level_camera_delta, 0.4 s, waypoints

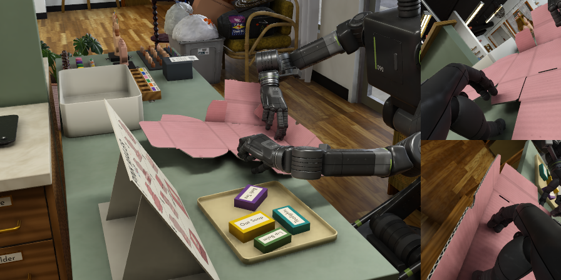R 179 627 1533, -17 98 -6, 28 -1 -96, 71, tips 15 4 124, 24 89 125, 6 90 125, -10 40 67, -21 39 59. L 88 604 1269, -42 74 52, 46 67 -58, 37, tips 15 -21 124, 24 -73 125, 6 -73 125, -10 -40 66, -21 -39 60. Base. Camera 636, -1 39 92, 100 3 0

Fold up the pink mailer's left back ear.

R500502501501500500501t500500500i500500500m500500500r500500500l500500500 L483500534500500500501t500500500i500500500m500500500r500500500l501500500 B500500500
